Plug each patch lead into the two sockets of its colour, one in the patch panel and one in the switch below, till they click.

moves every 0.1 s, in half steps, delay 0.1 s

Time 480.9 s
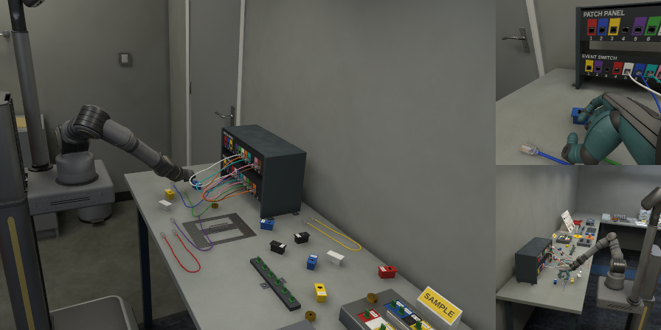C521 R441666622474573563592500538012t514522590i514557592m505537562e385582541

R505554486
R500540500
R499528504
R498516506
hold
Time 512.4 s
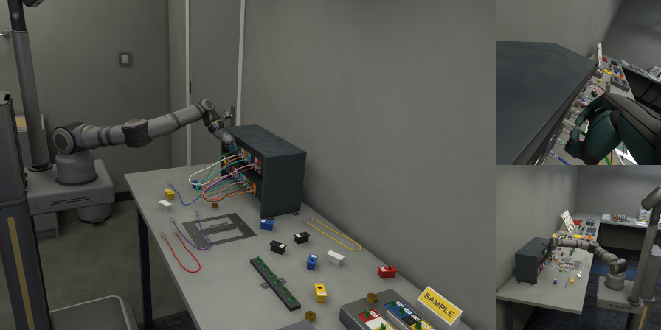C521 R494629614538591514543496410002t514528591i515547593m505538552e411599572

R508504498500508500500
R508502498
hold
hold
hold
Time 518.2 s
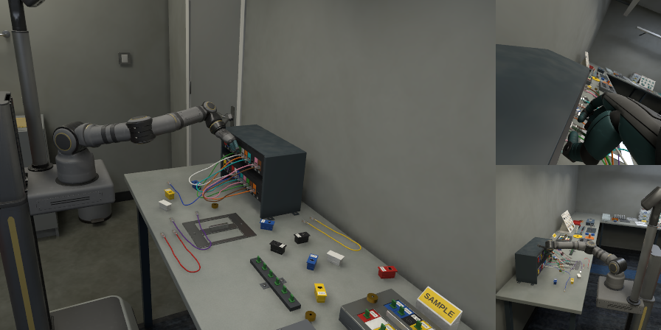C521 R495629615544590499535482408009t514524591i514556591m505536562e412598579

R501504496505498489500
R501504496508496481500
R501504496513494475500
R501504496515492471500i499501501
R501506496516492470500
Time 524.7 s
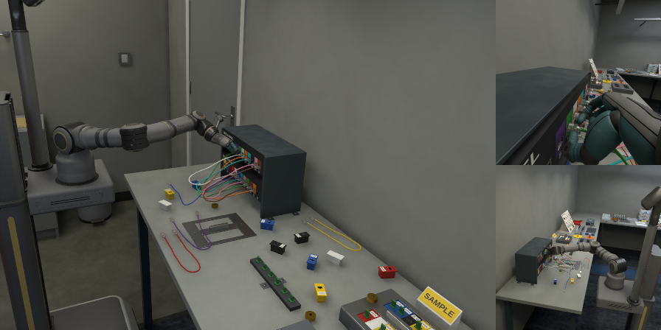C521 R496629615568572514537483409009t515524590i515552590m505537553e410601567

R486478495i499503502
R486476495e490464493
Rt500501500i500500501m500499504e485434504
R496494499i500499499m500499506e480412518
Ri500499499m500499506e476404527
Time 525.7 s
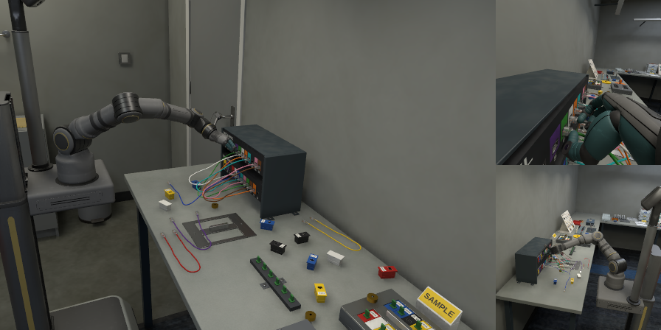C521 R494626615568572514537483408008t515525590i515554591m505537562e402575575

R499496497t499497500i499502500m500500501e464442563
R482480490e455440542
R460458477500496500500i500502500e437434510
R439434451502482501500
R428422421502466504500
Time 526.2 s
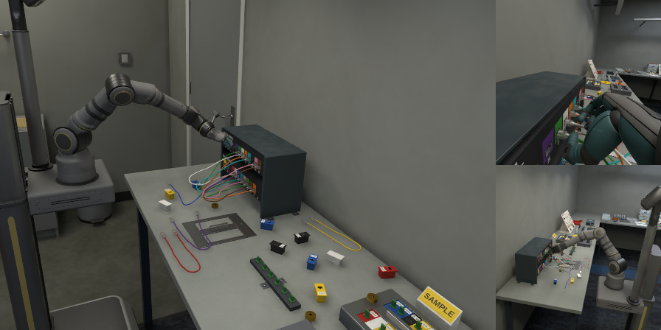C521 R490621612568572517539484409012t514522590i514557591m505537562e391561581

R430426394501446506500
R438440378500430510500
R451460391500434510500
R470472416499446504500
R480482440502458501500e466490518
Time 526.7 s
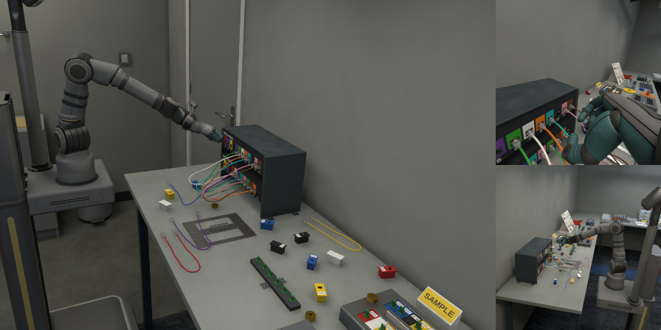C521 R477609592552574541572487432012t514522590i515557591m505537562e362547581

R485492448501466503500e485496504
R482498451501468506500
R483500447503468507500
R478498422503450507500
R471498390503428507500
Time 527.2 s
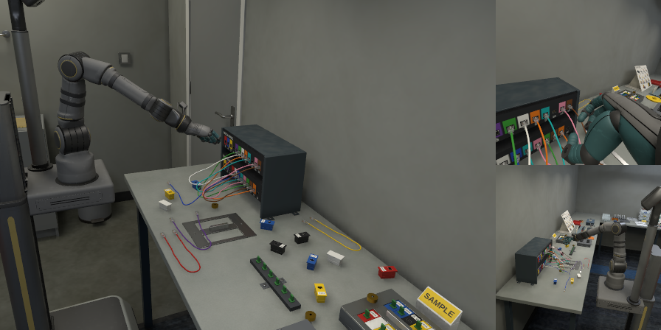C521 R474608581538575554587490452012t514522590i515557591m505537562e361547579

R464498366503414509500
R459504358503410509500
R458522367503416509500
R459546380503424509500
R466580401502436508500
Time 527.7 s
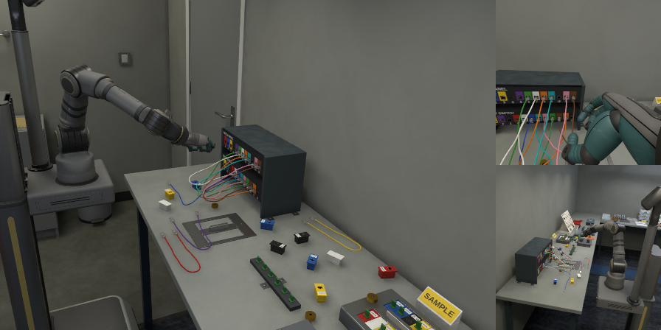C521 R465610555498575566600495508012t514522590i515557591m505537562e373558555

R473610419502446508500
R479636435501456506500
R482650444501462506500
R483654450502464504500
R486648454501468503500
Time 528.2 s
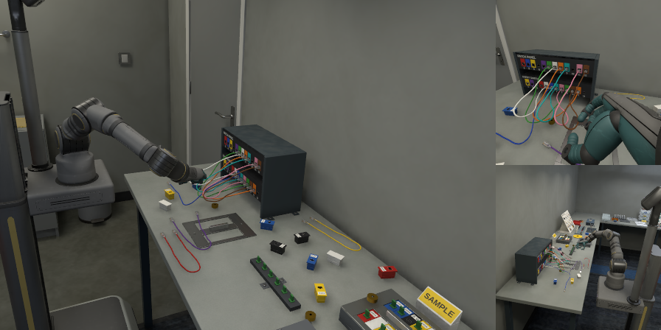C521 R459636540474574562592499540012t514522590i515557591m505537562e386583541

R488620465501474503500
R491586474499482502500
R495548487499488502500
hold
hold
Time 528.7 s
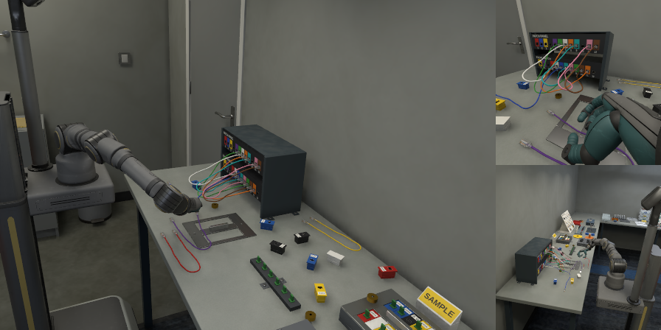C521 R457653535465573558586500552012t514522590i515557591m505537562e393602539

hold
hold
R488522499500504500500t500502500i500498500
R476546500500506500500t500504500i500495500
R462570498500510500500
R458580501500510500500t500504500
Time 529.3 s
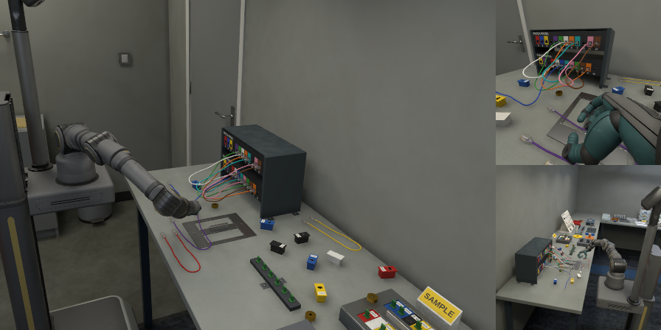C521 R455657535466573559587500550009t514524590i515554592m505537562e391601537

R461578504t500501499i500498499
R470566508500506500500t501505498i501494497m500500498
R480548511t500501500i500499500m499500500
R489532509t501503499i501495499m500500499
R494518508t500498502i499503502m500500501
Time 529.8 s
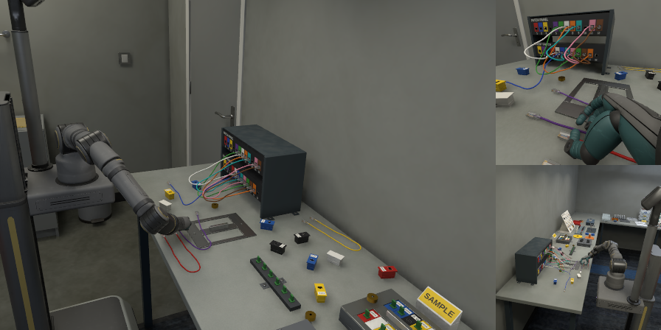C521 R449671536469573561589500546002t515528589i515550590m505536562e387601534

Rt500499501
hold
hold
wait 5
R501504503
R499510502
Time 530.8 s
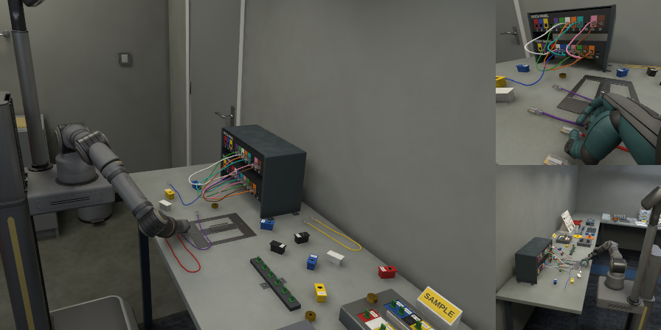C521 R448673536469573561589500546004t515527590i515552592m505536562e387601534

R499516502
R500516500
R500512500
hold
hold
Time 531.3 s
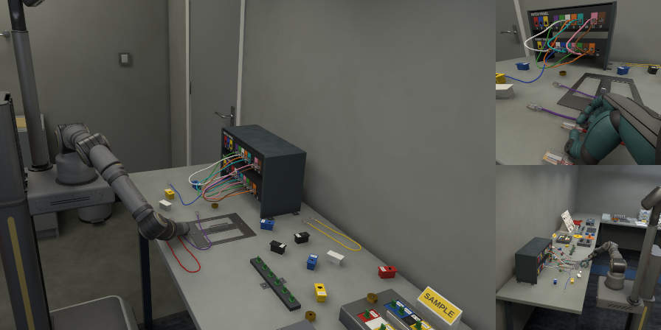C521 R448675536469573561589500546004t515527590i515552592m505536562e387603534

hold
Rt500505500i501495500
hold
Rt500505500i501495500
Rt500503498i500497498
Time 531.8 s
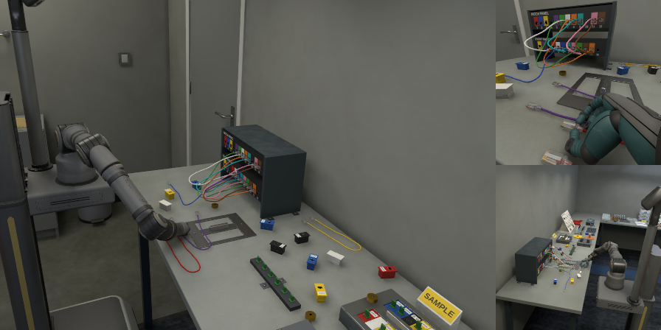C521 R448675536469573561589500546001t514530591i515550592m505536562e387603534

Rt501509495i501491494m500500498
Rt502515491i503485490m500500497
Rt502516490i503484490
Rm500500497
Rm500500497
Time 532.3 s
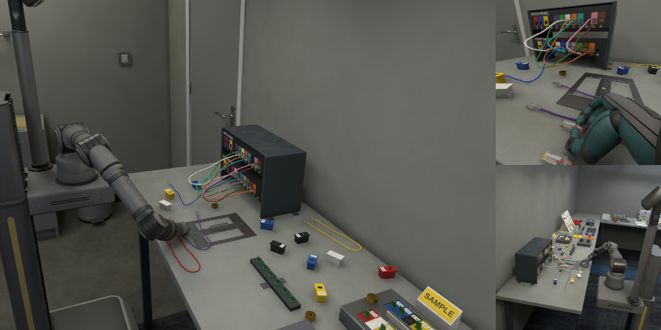C521 R448675536469573561589500546000t515530590i516550592m505537559e387603534

hold
Rm500500497
hold
R501498503
R501486503m500500498
R502470501503500502500
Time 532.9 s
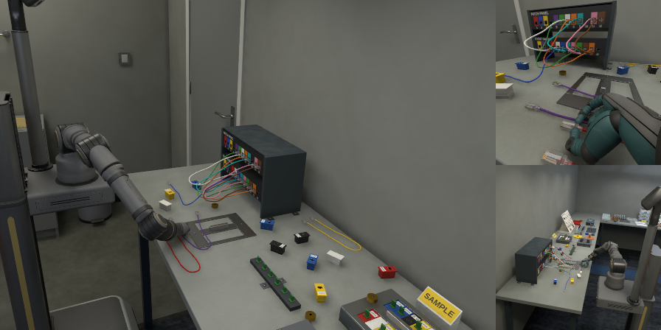C521 R448675536469573561589500546000t515530590i516550592m505537555e387602534

R503446495513504506500
R506426487526510511500m500501499
R510410478545518519500
R512400472561524525500
R513394467568534525500
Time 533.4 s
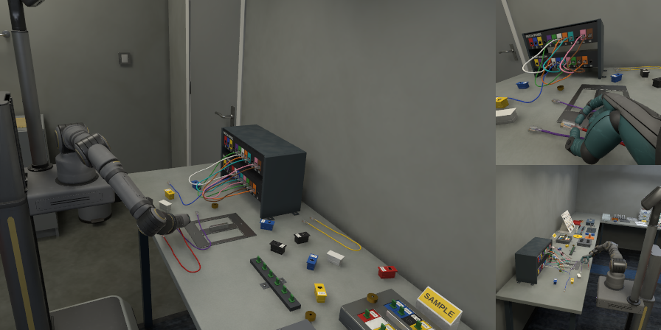C521 R450660534469556577592499538001t515530590i516550592m505538553e387605534

R512390465569544520500
R508386464561560510500
R507382466552572502500e398396461
R504380469542582495500
R504378473536588493500
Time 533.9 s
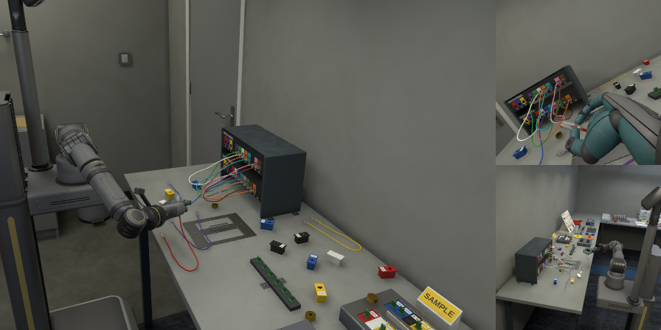C521 R453636527504518598600496497001t515530590i516550592m505538553e373595528

R504376476535594492500
R504374481536596493500
R501370488533594494500
R497366498528588495500
R493356510521582495500
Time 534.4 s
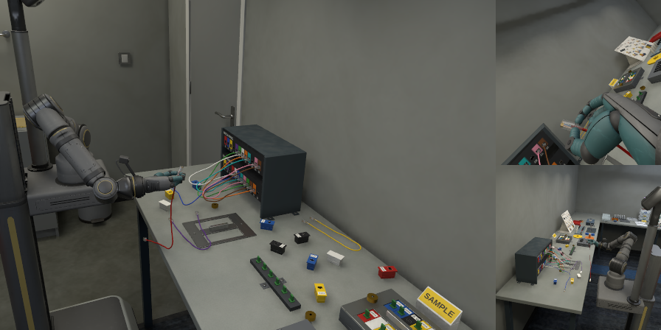C521 R455608522564494577577498436001t515530590i516550592m505538553e351569536

R488354521515574496500
R487374525511560495500
R491400523506548495500e517420659
R495418518503538495500e536446656
R495426514503532495500e564466675
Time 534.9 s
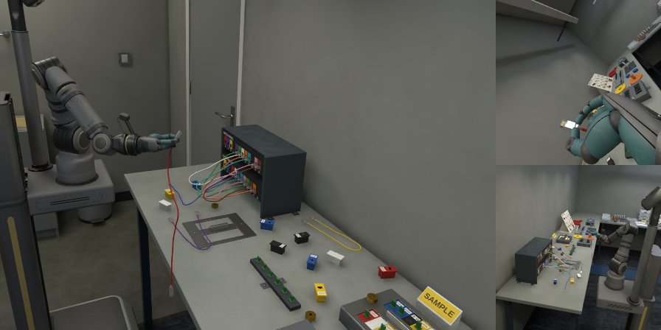C521 R454584524588488546546502411001t515530590i516550592m505538553e348550561

R496428517502532497500e596492709
R496418519502536497500e597522722
R496400524501540496500
R492380529498546492500
R490368529500548490500
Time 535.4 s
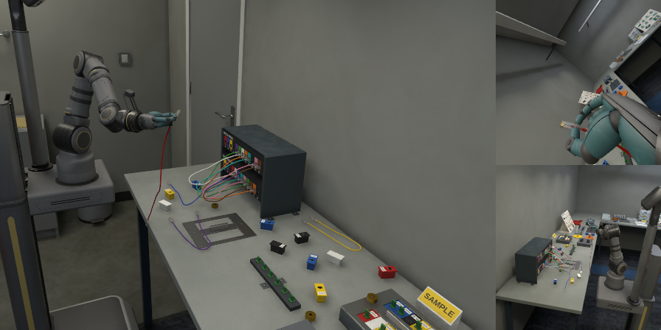C521 R453566527597486519520503402001t515530590i516550592m505538553e364551607

R490378529500546490500e502562620
R493402524501536491500e508556588
R496434517500524493500e514544558
hold
hold
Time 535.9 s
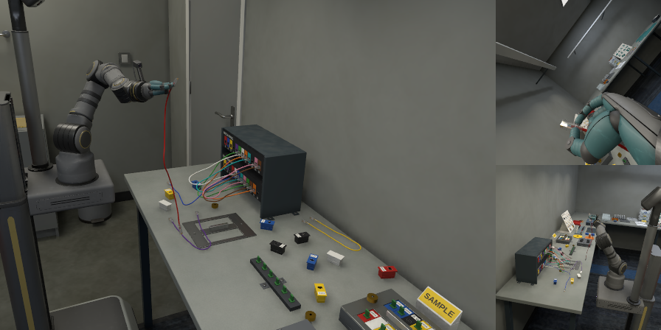C521 R451548530598481496496502400001t515530590i516550592m505538553e365560625

hold
hold
hold
hold
hold
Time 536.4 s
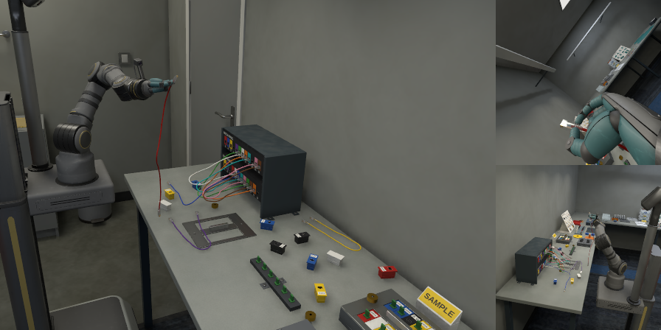C521 R451547531598481496496502400001t515530590i516550592m505538553e365561625

R502500497
hold
hold
hold
R503500499
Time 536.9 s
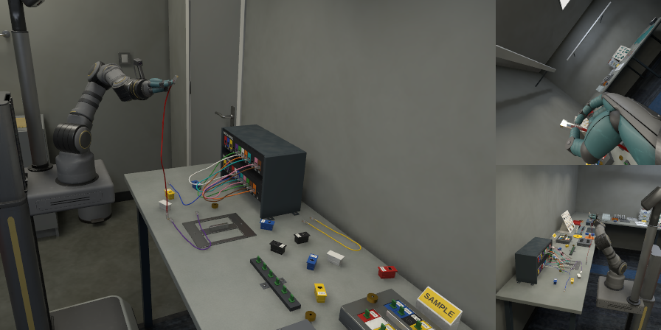C521 R451547530598481496496502400001t515530590i516550592m505538553e365561625

hold
hold
hold
hold
hold
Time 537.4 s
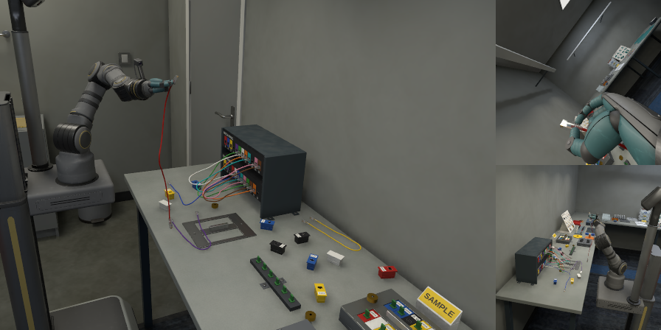C521 R451547530598481496496502400001t515530590i516550592m505538553e365561625

hold
hold
hold
hold
hold
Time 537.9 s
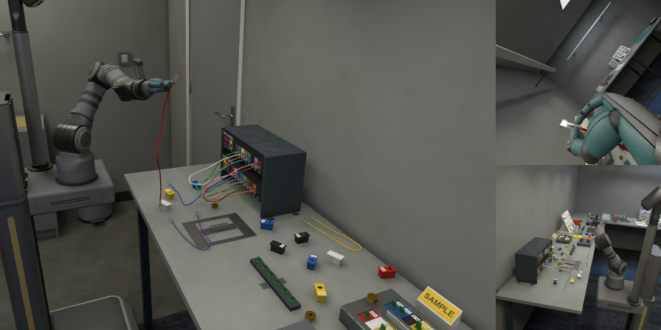C521 R451547530598481496496502400001t515530590i516550592m505538553e365561625

hold
hold
hold
hold
hold
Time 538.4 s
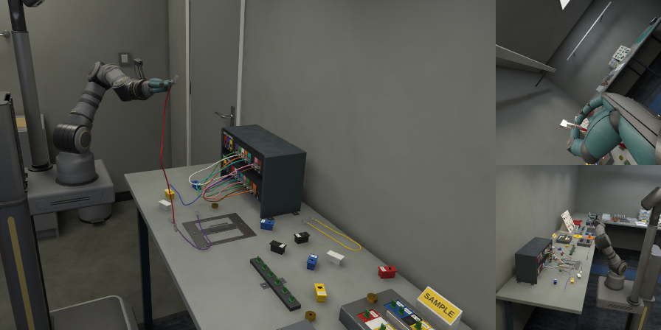C521 R451547530598481496496502400001t515530590i516550592m505538553e365561625

hold
hold
hold
hold
hold
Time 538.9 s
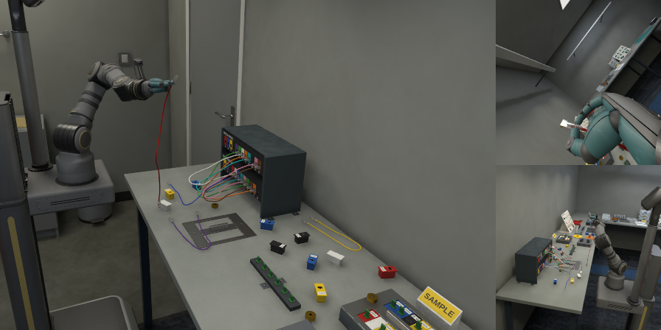C521 R451547530598481496496502400001t515530590i516550592m505538553e365561625

hold
hold
hold
hold
hold
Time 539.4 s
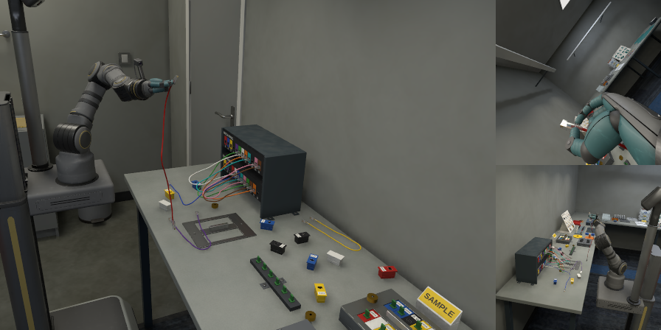C521 R451547530598481496496502400001t515530590i516550592m505538553e365561625

hold
hold
hold
hold
hold
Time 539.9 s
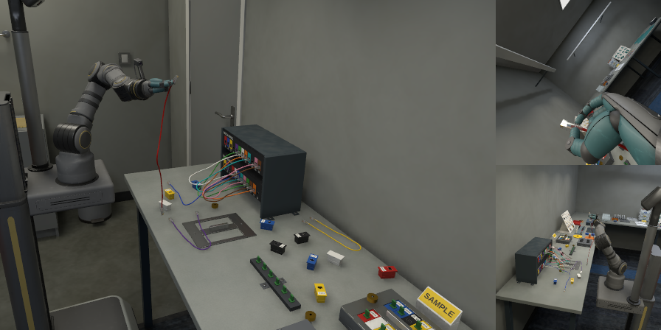C521 R451547530598481496496502400001t515530590i516550592m505538553e365561625

hold
hold
hold
hold
hold
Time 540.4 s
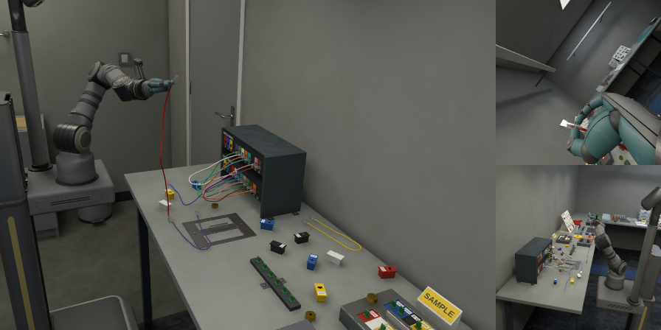C521 R451547530598481496496502400001t515530590i516550592m505538553e365561625

hold
hold
hold
hold
hold
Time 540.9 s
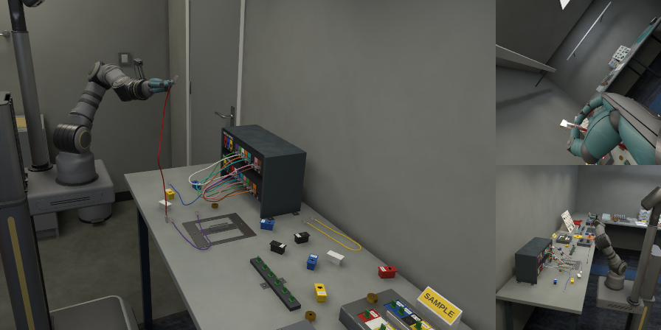C521 R451547530598481496496502400001t515530590i516550592m505538553e365561625

hold
hold
hold
hold
hold
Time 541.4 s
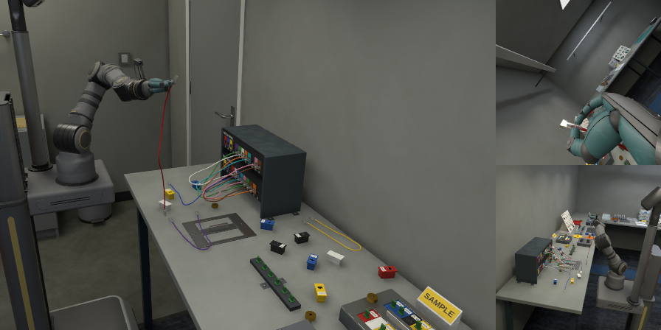C521 R451547530598481496496502400001t515530590i516550592m505538553e365561625

hold
hold
R497492529499500502500e487514525
R491482559e473530547
R487476590498500503500e451538561
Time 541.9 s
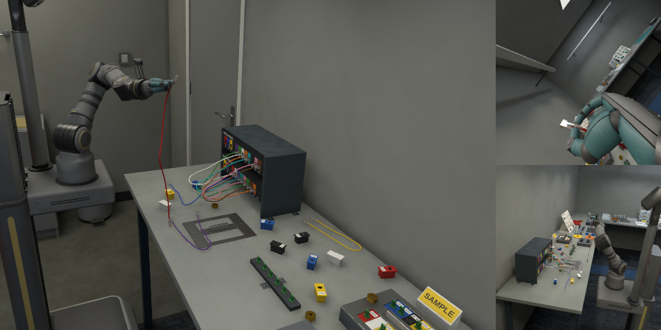C521 R451546534598481496496502400001t515530590i516550592m505538553e364562628

R482474607e425536556
R479474629e394532548
R477476649497500501500e368530533
R473478670e352530517
R471482684499498502500e354532501
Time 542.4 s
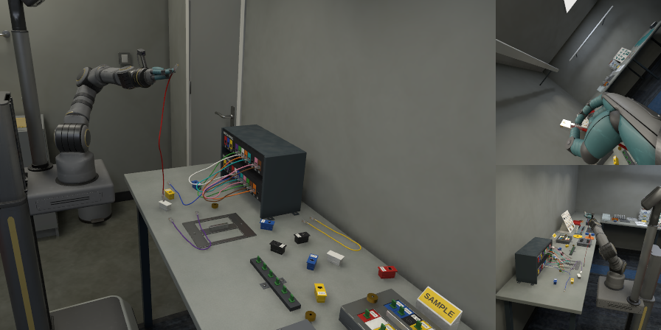C521 R446542560598482496496500400001t515530590i516550592m505538553e343569637

R470486693e366528486
R467492696e388522476
R470502693e414520477
R471508687e437510476
R473516680
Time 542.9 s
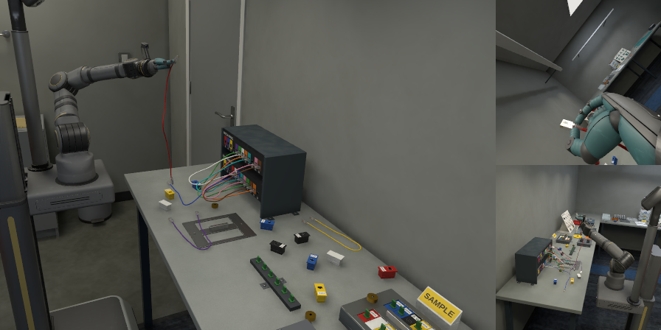C521 R440540599598482496496500400001t515530590i516550592m505538553e321574634

R475524674499498502500
R477528657e488498492
R479530636
R484530608
R489532583
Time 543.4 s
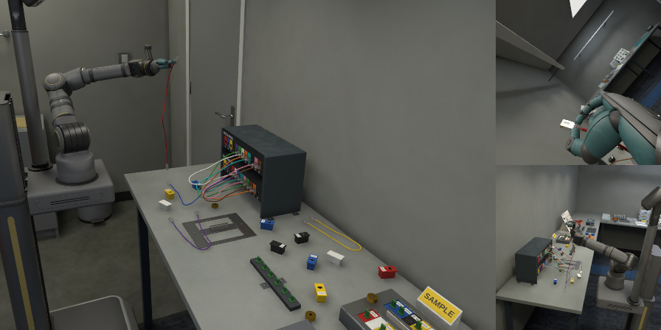C521 R434546630598483497497499400001t515530590i516550592m505538553e318575632

R494544554e502506504
R500562529e496508502
R505586506502498501500e489518505
R511604488502496501500e487520505
R520610468500494500500e488516504
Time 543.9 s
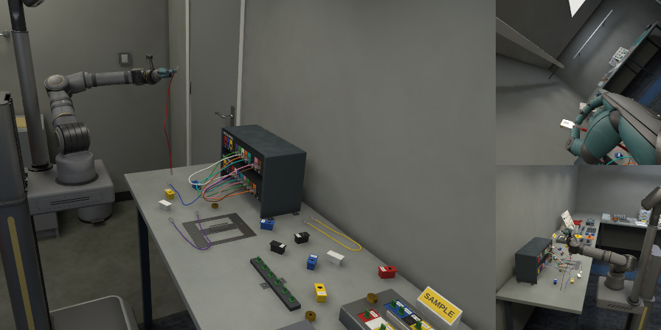C521 R434559637598483498498500400001t515530590i516550592m505538553e317578634

R529608447500492500500e493518507
R539604425500490500500e499528516
R547602411501488503500e507530522
R551604409502490508500e521524526
R551610416501494513500e535522531
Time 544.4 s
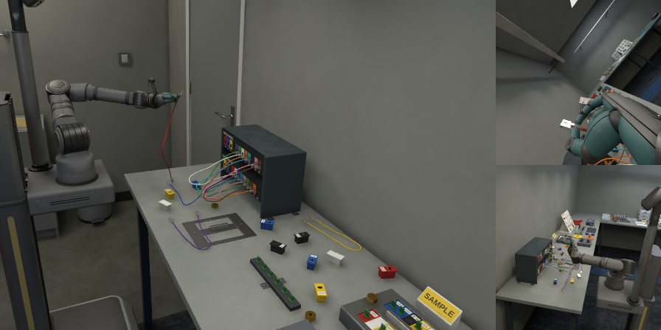C521 R441580624598483505505499400001t515530590i516550592m505538553e318583637

R549618432501500523500e546514532
R548624448501506530500
R547626460501510534500
R546626468501512537500
R547626474500512539500
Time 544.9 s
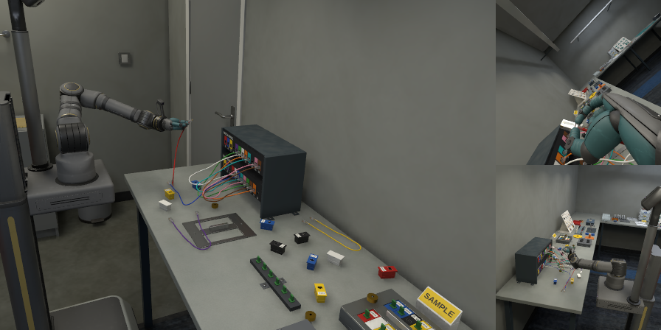C521 R450603613600498502502500400001t515530590i516550592m505538553e326585643

R551626479500510539500
R554624491500506536500e592508517
R560620505500502532500e590524518
R565612523500496524500e582536518
R567606534501490520500e580542514
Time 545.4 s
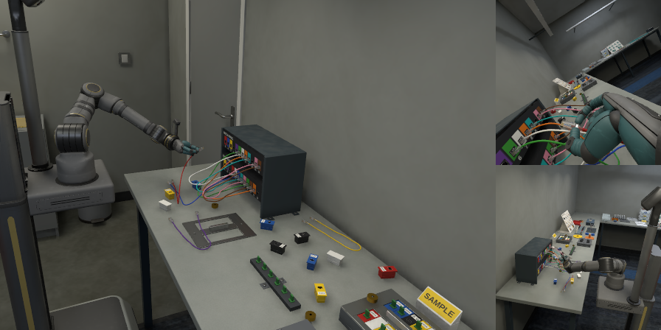C521 R462631612597524497497499400001t515530590i516550592m505538553e348587647

R568600539502486518500e580536507
R567596541501486516500e577534502
R564590541503486514500e570540500
R560584539501486513500
R549566531502488511500
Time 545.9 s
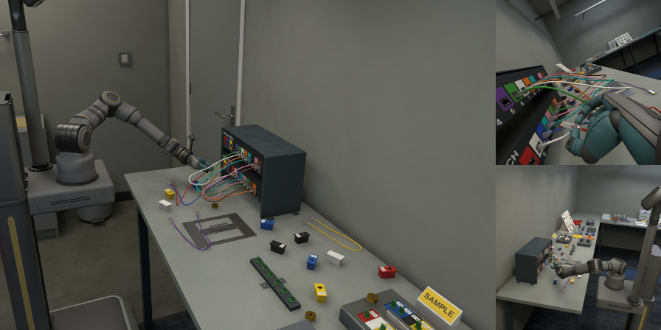C521 R475651621594534506506500400001t515530590i516550592m505538553e363595648

R534548521
R518526512
R508512506501498503500
hold
hold
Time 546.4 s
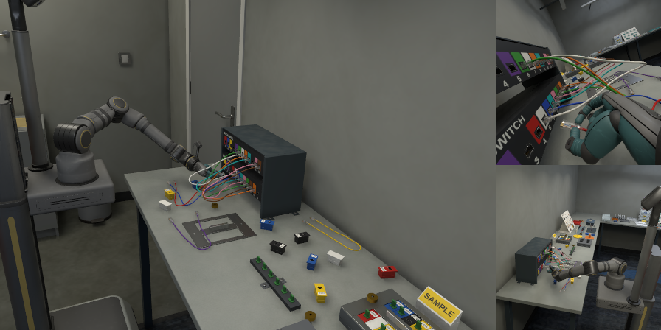C521 R479657624592537509509501400001t515530590i516550592m505538553e368599648

hold
hold
hold
hold
R499498497
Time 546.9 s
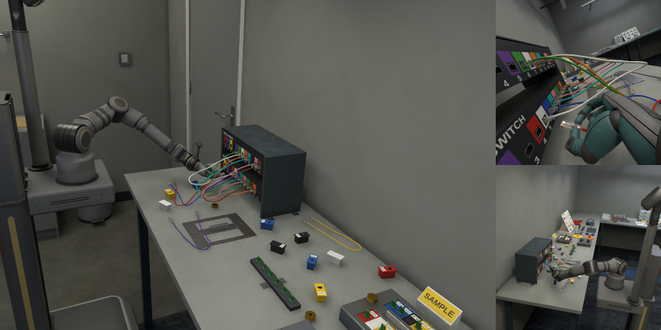C521 R479657624592537509509501400001t515530590i516550592m505538553e368598647

hold
hold
hold
R517498507501498498500
R533498515499498497500
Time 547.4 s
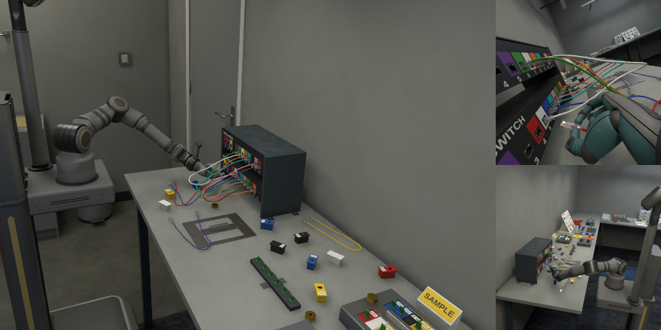C521 R479657624592537509510501400001t515530590i516550592m505538553e368598647

R544498521501498496500
R544500521
R533500515501498498500
R522500510
hold
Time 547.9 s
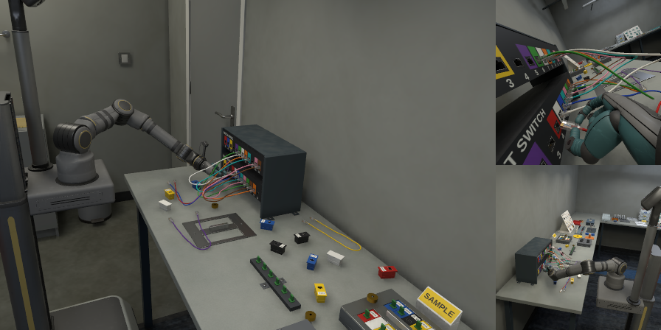C521 R487657628593535510511501401001t515530590i516550592m505538553e374601646

R508498503
R503498499498498511500
R501498498496496524500
R501496498493496539500
R501494498492498550500e543420452
